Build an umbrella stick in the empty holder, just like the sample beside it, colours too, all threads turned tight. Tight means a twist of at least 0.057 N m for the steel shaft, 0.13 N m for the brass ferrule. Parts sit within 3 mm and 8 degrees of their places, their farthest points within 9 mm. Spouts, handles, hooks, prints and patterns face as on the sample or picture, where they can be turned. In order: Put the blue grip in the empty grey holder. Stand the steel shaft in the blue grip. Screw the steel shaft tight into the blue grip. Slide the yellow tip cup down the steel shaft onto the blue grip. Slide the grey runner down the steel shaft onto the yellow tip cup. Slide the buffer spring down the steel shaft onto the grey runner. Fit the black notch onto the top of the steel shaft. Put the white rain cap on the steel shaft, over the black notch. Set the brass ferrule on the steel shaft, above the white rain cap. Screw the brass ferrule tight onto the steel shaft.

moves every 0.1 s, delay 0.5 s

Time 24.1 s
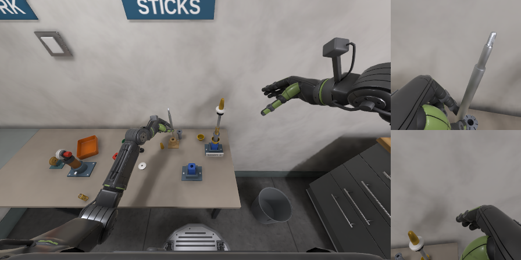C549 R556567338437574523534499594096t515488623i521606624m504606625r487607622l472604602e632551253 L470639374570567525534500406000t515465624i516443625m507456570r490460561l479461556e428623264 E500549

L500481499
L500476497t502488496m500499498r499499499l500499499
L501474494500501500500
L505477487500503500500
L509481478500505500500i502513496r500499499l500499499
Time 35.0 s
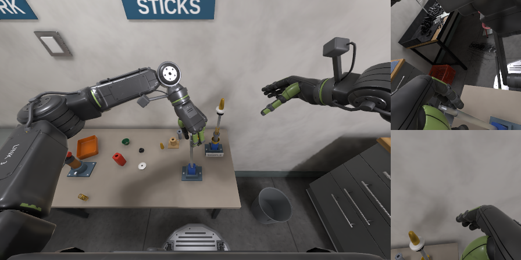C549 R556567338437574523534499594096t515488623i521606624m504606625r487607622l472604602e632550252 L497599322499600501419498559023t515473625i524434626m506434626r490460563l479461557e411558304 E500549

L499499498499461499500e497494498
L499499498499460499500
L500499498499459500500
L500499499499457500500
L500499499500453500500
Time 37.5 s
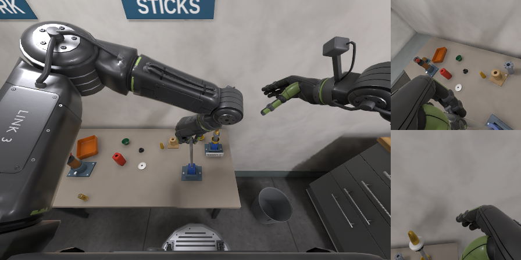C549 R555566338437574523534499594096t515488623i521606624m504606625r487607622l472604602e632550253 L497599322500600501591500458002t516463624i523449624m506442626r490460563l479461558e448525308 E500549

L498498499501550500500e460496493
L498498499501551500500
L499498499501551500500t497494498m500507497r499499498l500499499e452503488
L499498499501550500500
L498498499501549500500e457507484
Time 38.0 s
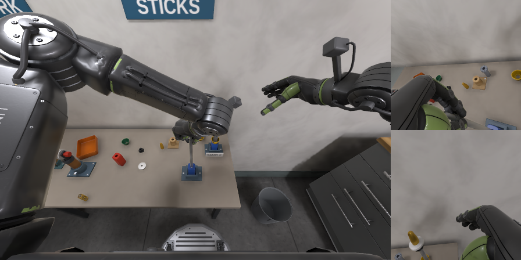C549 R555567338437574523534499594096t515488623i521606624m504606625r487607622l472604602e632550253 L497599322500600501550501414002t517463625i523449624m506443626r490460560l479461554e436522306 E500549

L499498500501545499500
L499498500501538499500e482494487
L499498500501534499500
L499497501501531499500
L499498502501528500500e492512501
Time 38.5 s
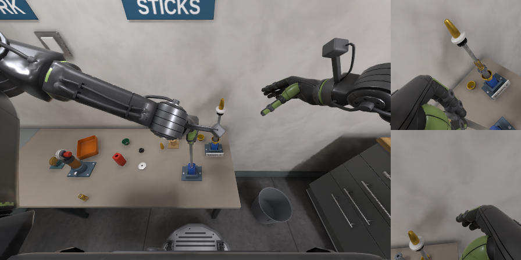C549 R556567338437574523534499594096t515488623i521606624m504606625r487607622l472604602e632550253 L497599322499600500458500409002t516463625i523449624m507443627r490458558l478459552e412524299 E500549

L499499501501527500500e488532506
L498500500501529500500e487547508
L497500499501535500500e496555511
L498500499501539501500e506552513
L498500499501544501500t496494498r500499500
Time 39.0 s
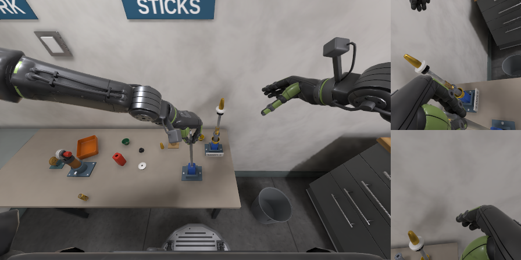C549 R556567338437574523534499594096t515488623i521606624m504606625r487607622l472604602e632550253 L497599322500600501410500456002t516463625i523449624m507443627r490458557l478459552e405524296 E500549

L499500498501548501500
L501500498501550500500
L501500498501551500500e541506518
L499500498501551501500
L499500498501551501500m500506497e547494514
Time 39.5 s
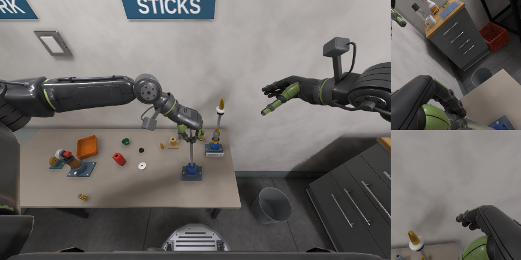C549 R556566338437574523534499594096t515488623i521606624m504606625r487607622l472604602e632550253 L497599322499600501402499519002t516463625i523449624m507443627r490458557l478459552e406548301 E500549

L499500498501545501500t499497499m500503499
L498500499501536501500t500501500m500499500
L498500499501513501500t500503500i500497500m500497500
Re499500501 L499500499501487500500t500505500i500495500m500495500e492497499
L497500500500467500500t499510500i501488501m500490499r500500502l500500502
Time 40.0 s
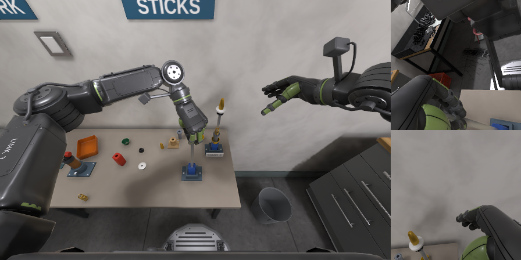C549 R556567338437574523534499594096t515488623i521606624m504606625r487607622l472604602e632550252 L497599322501600501459500591002t515464625i523449624m507443627r490458558l478459552e427552310 E500549

L497499500500455500500t499506500i501488501m499493499r500500503l500500503
L498498499500450500500m499496499r500500504l500501503e458498487
L499498499500450499500i500495501m500500499r500502505l500500503
L500498499500449499500m500501500l500500502e459491482
L500497500500450499500r500502503l500500502
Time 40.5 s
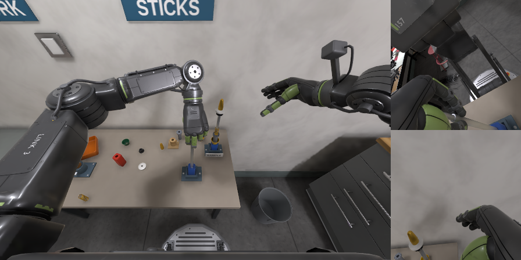C549 R555567338437574523534499594096t515488623i521606624m504606625r487607622l472604602e632550252 L497600322500600501481499598010t516468625i523446624m507439627r490458558l478459552e428552311 E500549

L499497499500454498500r500500502e472483483
L499498499500459498500r500500502e480474485
L500498499499462498500l501500501
L500498498499466499500
L500498497499469499500l501501501e503475495
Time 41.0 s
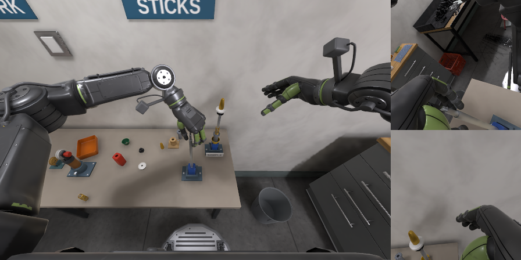C549 R556566338437574523534499594096t515488623i521606624m504606625r487607622l472604602e632550252 L497599322499600501409498542023t515473625i524434626m506433625r490460564l478459557e407547302 E500549

L500499498499470499500e508473497
L500500498499468500500
L500499498499466500500l500501501
L499499499499464500500
L499499499499459500500
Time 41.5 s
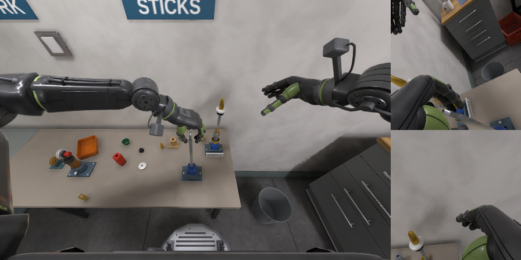C549 R556567338437574523534499594096t515488623i521606624m504606625r487607622l472604602e632550253 L497599322500600501404500471023t515473625i524434626m506434626r490460566l479460558e402534297 E500549

L500500499499453500500e536493516
L501500499500450500500
L500499499500449500500
L500499499499449500500e549498513
L499500499498449500500t500495500i500504500m500504500
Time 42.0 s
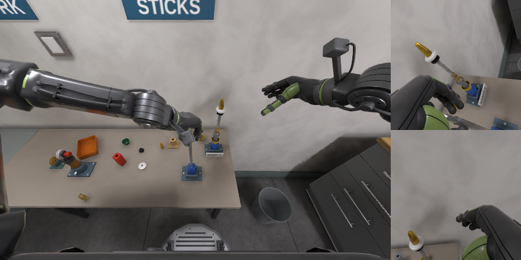C549 R556567338437574523534499594096t515488623i521606624m504606625r487607622l472604602e632550253 L497600322500600500435500424023t515473625i524434626m506434626r490460566l479461560e407529298 E500549

L498500498499449500500t500494500i500506500m500506500
L498500498499450500500t500494500i500506500e537507506
L499500498499456500500t500494500i500506500m500506500e533495500
L500500498499465500500t500495500i500506500m500506500e525490497
L500499499499480500500t500495500i500506500m500506500e516492497
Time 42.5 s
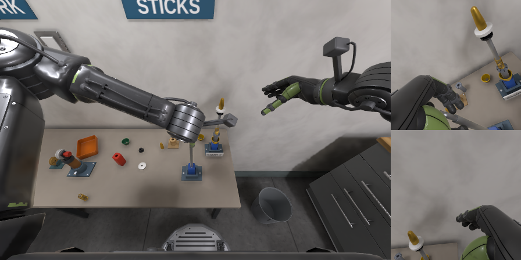C549 R556566338437574523534499594096t515488623i521606624m504606625r487607622l472604602e632550253 L497599323500600501531501405023t515473625i524434626m506434626r490460566l479461560e434527308 E500549

L499498499500493500500t500499499i500507499m500501499
L498499499t501495498i499502499m500503498
Lt501491497i499502499m500505497r500500497l500499498
Ll501500497
Li499502499r500500497l501499497
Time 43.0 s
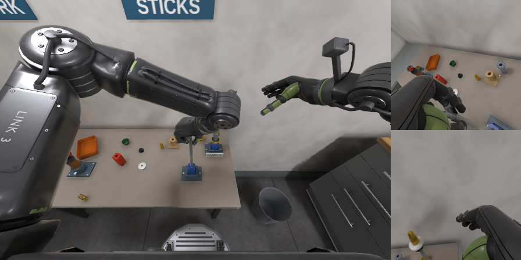C549 R555567338437574523534499594096t515488623i521606624m504606625r487607622l472604602e632550253 L497599322500600501589501455007t515465625i524443626m506442626r490460566l479461560e448525308 E500549

L500498499500505500500t500495499i500501499r500500497l501499497
L499498499500516500500r500500497l500500498
L499498499501529500500l500500498
L499499499501541500500r500499498l500499499
L498499499501548500500e468492495
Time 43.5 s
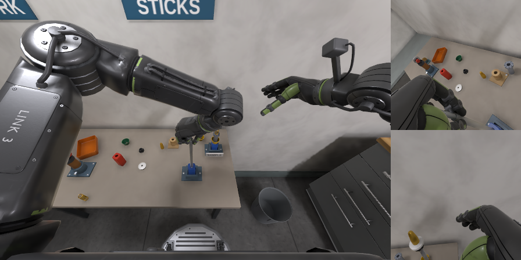C549 R555567338437574523534499594096t515488623i521606624m504606625r487607622l472604602e632550253 L497600322500600501591501458004t515463624i523447625m507442626r490460564l479461557e449525308 E500549

L498498499501550500500t499494498l500499499
L499498499501551500500t499493498r500499499e457497492
L499498499501551500500r500499498l500500499
L499498499501550500500t498493498l500500499e452505487
L498499499501550500500
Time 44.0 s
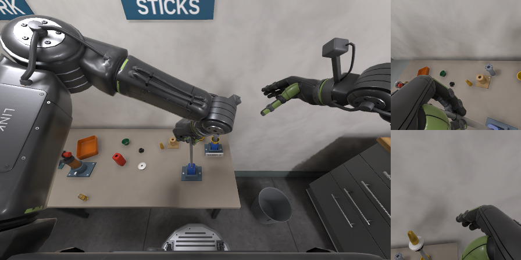C549 R555567338437574523534499594096t515488623i521606624m504606625r487607622l472604602e632550253 L497600322500600501558501419004t516464625i524447624m507442626r490460560l479460554e438522306 E500549

L498498499501548499500m499506498l500500499e461504483
L499498500501541499500
L499497500501535500500e489493490
L499498500500533500500
L499497501501530499500
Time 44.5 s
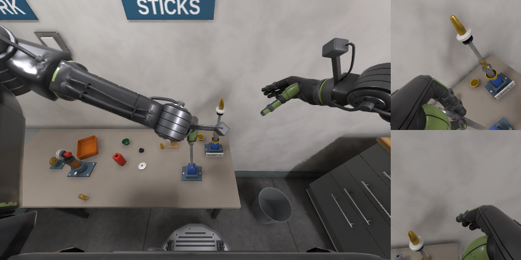C549 R556567338437574523534499594096t515488623i521606624m504606625r487607622l472604602e632550253 L497600322499600501467501406003t516463625i524447625m507442626r490458558l478459553e414523300 E500549

L499498502502527499500e488521502
L499499501501527500500e486539507
L497501500500530501500e490551510
L497501499501536501500e498557512
L498500498501540501500e508549513
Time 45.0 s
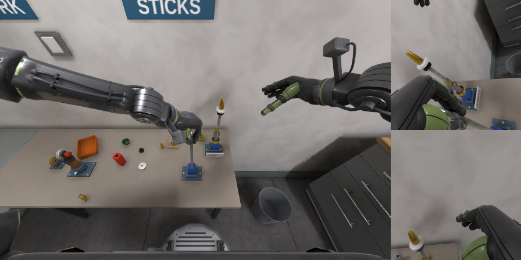C549 R556567338437574523534499594096t515488623i521606624m504606625r487607622l472604602e632550253 L497600322499600500412499452003t516463625i524447624m506442626r490458558l478459552e406522295 E500549

L499500498501545500500t497494498m500506497r500499499
L500500499501550500500
L500500498501551501500e540508520
L500500498501551501500
L500500498501551501500e546497516
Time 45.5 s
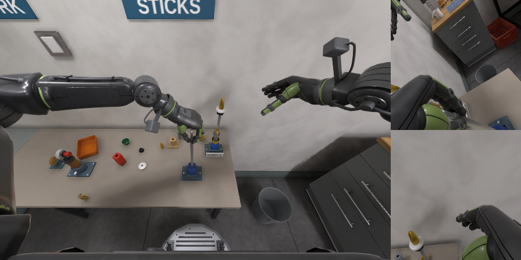C549 R556567338437574523534499594096t515488623i521606624m504606625r487607622l472604602e632550252 L497600322499600501400499510003t516463625i524447624m506442626r490458558l478459552e404547300 E500549

L499500498501549501500t498496499m500504498e546492512
L498500499501541501500t500499500m500501500
L498500499501528501500t500501500i500499500m500499500
L498499500501503500500t500503500i500496500m500497500
L498500500501478500500t500505499i500493500m500495499e483497497
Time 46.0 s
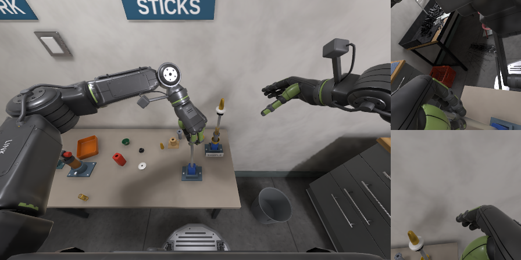C549 R556567338437574523534499594096t515488623i521606624m504606625r487607622l472604602e632550252 L497600322500600501449500586003t515463624i524447624m506442626r490457557l478459552e424553310 E500549

L498500500500461500500t500509500i501487501m500491499r500502504l500500503
L498498500500453500500t500507500i500490501m500494499r500501504
L499498499500450500500m500497500r500501504l500501503e457497486
L499498499500449499500t500501500m500501500r500500504
L499498499500449499500l500500502
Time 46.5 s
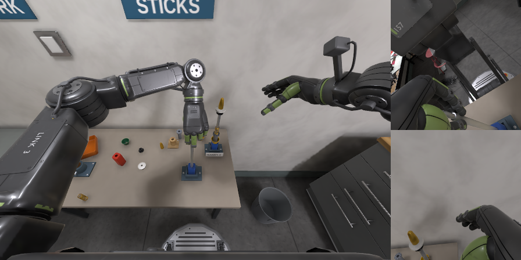C549 R555566338437574523534499594096t515488623i521606624m504606625r487607622l472604602e631550253 L497599322500600501489499599007t515465625i524445624m506439626r490457557l478459552e430551311 E500549

L499498499500451499500l501500502e468483482
L500498499500456498500r500500502
L500497499500461498500l500500502e486470487
L500498499499464499500
L500498498499467499500r500501501l500500501
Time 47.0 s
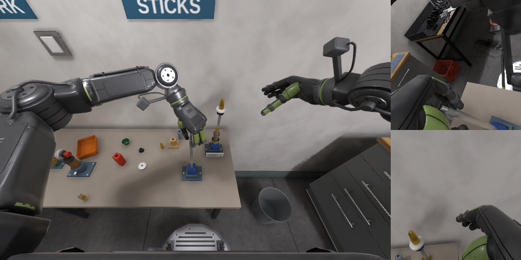C549 R556566338437574523534499594096t515488623i521606624m504606625r487607622l472604602e632550252 L497599322499600501415499553023t515472625i524434625m506433625r490459563l478460556e409549303 E500549

L500499497499469499500l501501501
L500499498499470499500e508479498
L499499498499468500500
L499499498499466500500
L500499499500463499500
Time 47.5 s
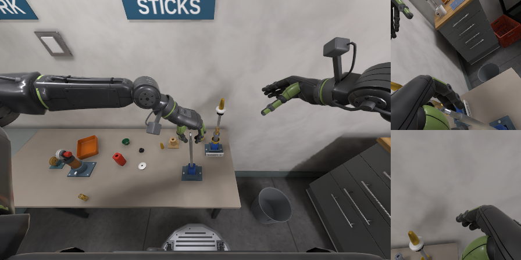C549 R556567338437574523534499594096t515488623i521606624m504606625r487607622l472604602e632550253 L497600323499600501403500477023t515472625i524434625m506434625r490459565l478460559e402534297 E500549

L500500500499456500500e529496515
L500499499499451500500
L500499499499449500500
L500500499499449500500e550496515
L500500499499449500500
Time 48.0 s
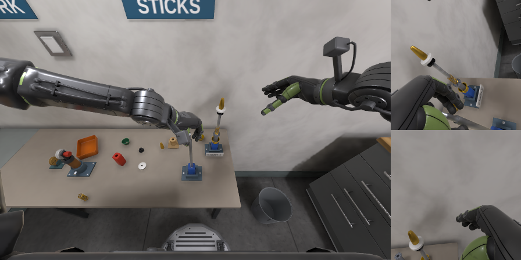C549 R556566338437574523534499594096t515488623i521606624m504606625r487607622l472604602e632550253 L497600322500600501434500425023t515472625i524434625m506434625r490460566l479461559e408528299 E500549

L499500498499449500500t500495500i500504500m500505500
L498500498498449500500e540507507
L498500498498452500500t500495500i500504500m500505500e536502503
L499499498499460500500t500495500i500505500m500505500e530495499
L500499499500470500500t500495500m500505500
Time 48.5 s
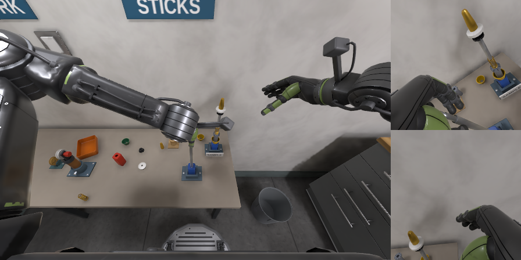C549 R556567338437574523534499594096t515488623i521606624m504606625r487607622l472604602e632550253 L497600323500600501510501401023t515472625i524434625m506434625r490460566l479461559e426526306 E500549

L499499499500485500500t500495500i500505500m500505500
L499500498500496500500t500499500i500505500m500501500
Li500505500
L499499499t500500499i500505500
L499499499500504500500t500496499i500501500m500503499
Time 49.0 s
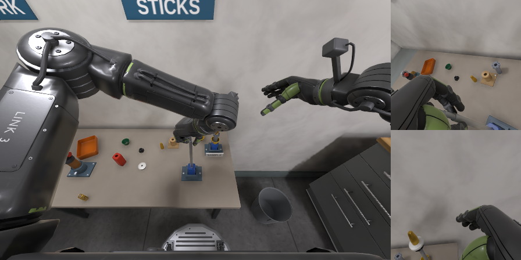C549 R555567338437574523534499594096t515488623i521606624m504606625r487607622l472604602e632550253 L497600322500600501587501450010t515466625i524440625m506441626r490460566l479461559e448527308 E500549

L499499499500516500500t500492498i499501499m500505498r500500498l500500499
L499499499500529500500t500490498i499501499r500500497l500500497e487492497
L499499499501540500500t500492498m500505498
L498499499501547500500m500506498r500500497
L498499499501550500500r500500497l501499498e463493494
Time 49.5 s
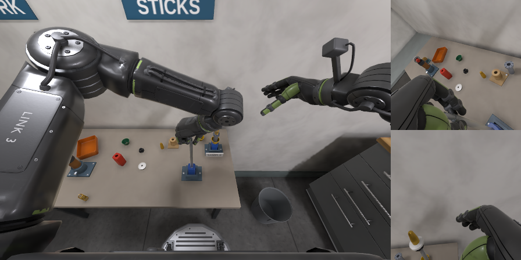C549 R555567338437574523534499594096t515488623i521606624m504606625r487607622l472604602e632550253 L497600322500600501590501457006t515465625i524447626m506441626r490460566l479461559e448527308 E500549

L499499499501550500500m500506497l501499498
L499498499501550500500r500500497l501499498e455499489
L499498499501550500500t498494498l500500498
L499498499501551500500
L498498499501549499500r499499498l500499498e459505483
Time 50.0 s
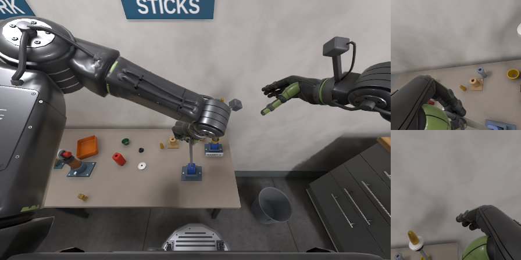C549 R555566338437574523534499594096t515488623i521606624m504606625r487607622l472604602e632550253 L497599322500600501552501415003t516463625i523447625m506441626r491460563l479461557e438524307 E500549

L498498500501542499500
L499498501501535499500e487493489
L500498500501533500500
L500497501501530500500r500498499
L499498501501528499500e489520502
